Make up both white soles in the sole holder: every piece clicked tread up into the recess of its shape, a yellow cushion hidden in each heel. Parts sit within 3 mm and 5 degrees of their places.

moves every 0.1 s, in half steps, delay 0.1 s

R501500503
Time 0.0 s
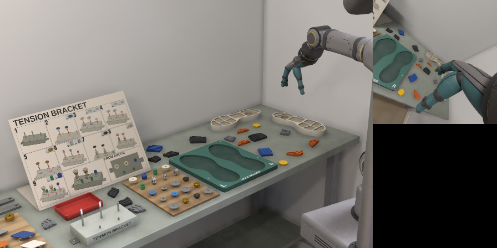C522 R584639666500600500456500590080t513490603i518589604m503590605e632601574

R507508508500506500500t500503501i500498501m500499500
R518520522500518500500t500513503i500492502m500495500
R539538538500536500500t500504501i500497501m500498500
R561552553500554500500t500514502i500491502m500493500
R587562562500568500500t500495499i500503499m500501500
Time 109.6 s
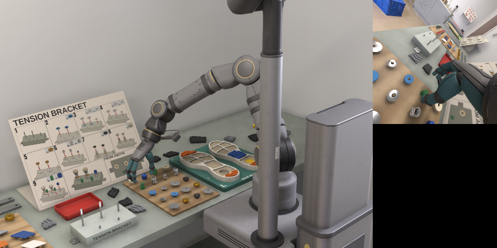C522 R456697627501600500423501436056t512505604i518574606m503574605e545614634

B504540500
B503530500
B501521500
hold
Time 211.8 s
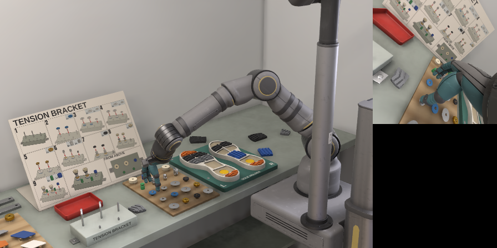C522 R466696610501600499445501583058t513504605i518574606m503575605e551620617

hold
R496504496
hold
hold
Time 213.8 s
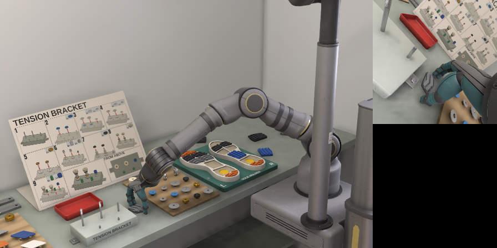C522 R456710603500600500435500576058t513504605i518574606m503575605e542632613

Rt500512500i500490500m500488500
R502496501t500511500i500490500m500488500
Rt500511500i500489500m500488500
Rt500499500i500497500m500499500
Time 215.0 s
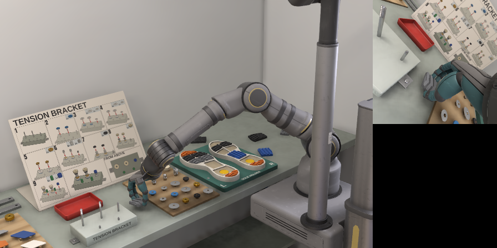C522 R458704605500600500432500573035t513515604i518563606m503563605e546626615

R605460625500446500500
R612470633500442500500
R610478629500444500500
R603484619499448497500
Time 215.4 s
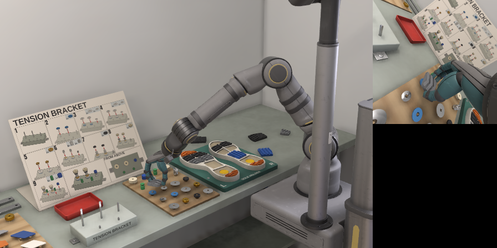C522 R473697623499600500415499552035t513515604i518563605m503563605e564611624

R593488609499452497500
R585490603501454498500
R579492600500456500500e570492544
R579494600500458500500e568500552
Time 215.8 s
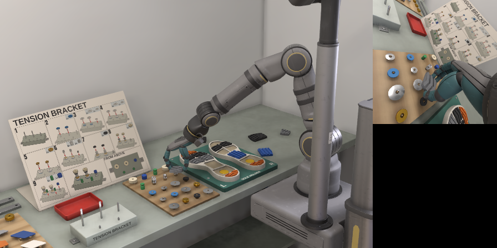C522 R488695640501600500404501527035t513515604i518563605m503562605e579605630

R586494609500454500500e575508569
R596494620499448502500e586522591
R606492632499442502500
R610494638498438504500
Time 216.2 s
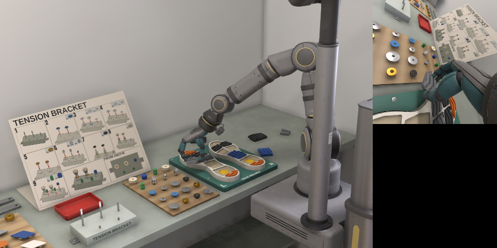C522 R501694656502600500400501504035t513515605i518563605m503562605e590605639

R613498640499438502500
R613504640499438502500
R611514635500442500500
R605520625501446498500
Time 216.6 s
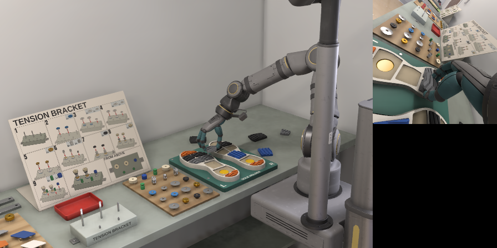C522 R518694677499600500404499471035t513515604i518563605m503562605e605614655

R587530602501456498500
R568534579501466498500t502512498i499493499
R543530548
hold
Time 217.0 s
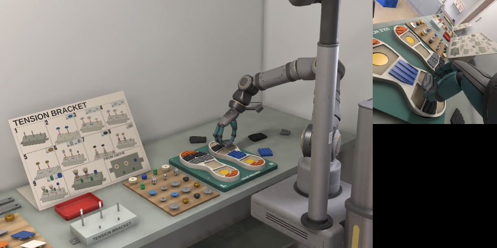C522 R532697694499600500415499448035t513515605i518563605m503562605e612624666

R508508511499496497500
hold
R501500503501500498500
R500500500501500498500
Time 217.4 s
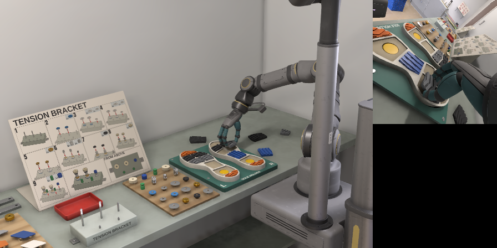C522 R534699697499600500417499444036t514515605i517563605m503562605e612627668

hold
hold
hold
hold
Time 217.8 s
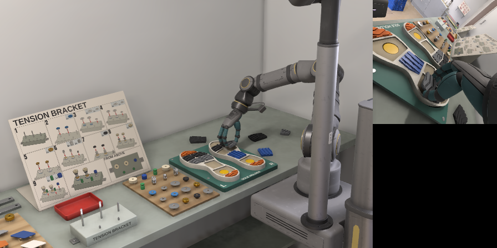C522 R534699697500600500417500444036t514514605i517563605m503563605e611627668

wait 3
R499498502
Rt500512498
hold
hold
R502508496501500503500
R503516495502500505500
R503518495
R502514496
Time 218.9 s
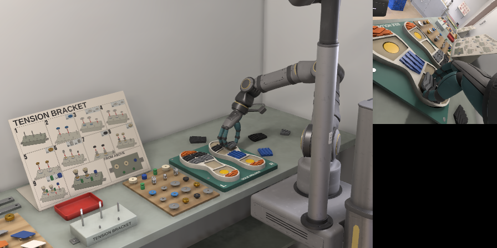C522 R534701697499600501417499444036t514514605i517563605m503563605e612627668

hold
hold
Rt499512498
hold
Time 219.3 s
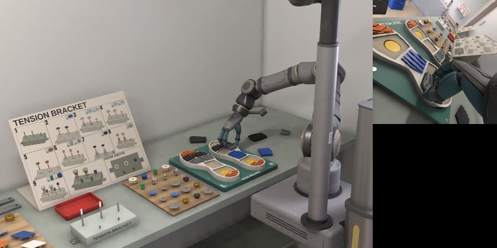C522 R535702696498600501417499444036t514514605i517563605m503563605e613627668

hold
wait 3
Rt500506499i500496499m500497499
Rt501500500i500499500m500499500
Rt500499500i500501500m500501500
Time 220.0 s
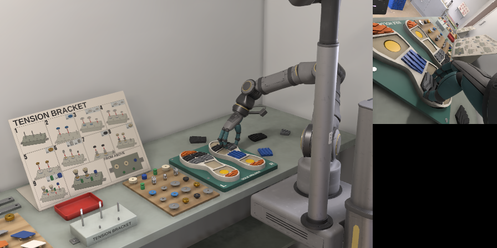C522 R535702696498600501417499444036t512514604i517563605m503563605e613627668

Rt500499500i500502500m500502500
Rt500499500i500503500m500503500
Rt500498500i500503500m500503500
Rt500497500i500504500m500504500
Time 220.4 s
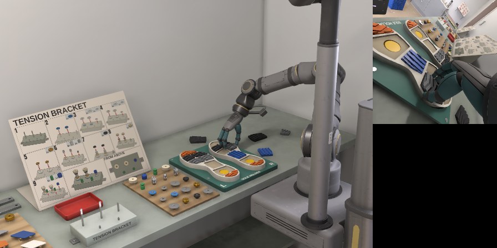C522 R535702696498600501417499444040t513512605i517566605m503565605e613627668

hold
hold
hold
R499492502504500493500
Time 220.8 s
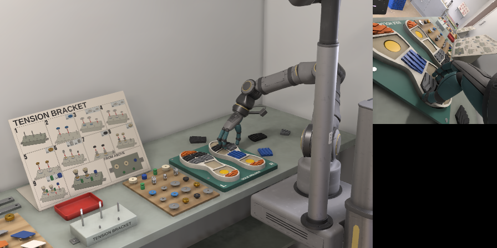C522 R535702696498600501417499444047t513510605i517569605m503569605e613627668

R497478501511500483500
R502468501514500476500
R511468505512500477500
R526478511508500484500
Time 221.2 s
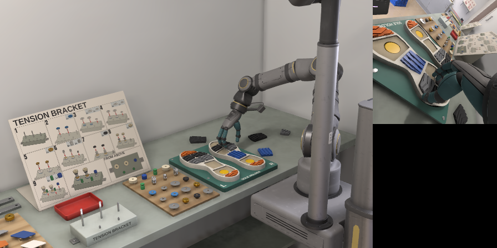C522 R535699697506600506418508444047t513509605i517569605m503569605e610624666

R538490517
R538504517
R528518512501500498500
R513528506
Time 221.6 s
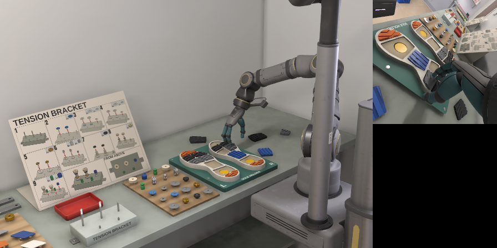C522 R540697699511599508418514444047t513509605i517569605m503569605e610621663

R504532502
R500528500
R504528502m501502501
hold
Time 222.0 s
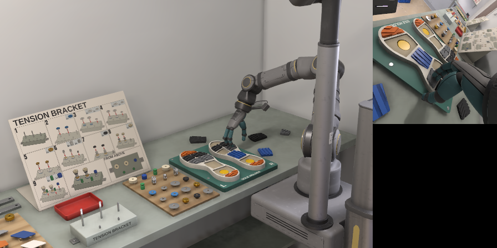C522 R541700699510599508418513444046t513509605i517569605m503568605e610622664

Rm501502501
R503512504m500503501
R503498504
R503492504i501502501
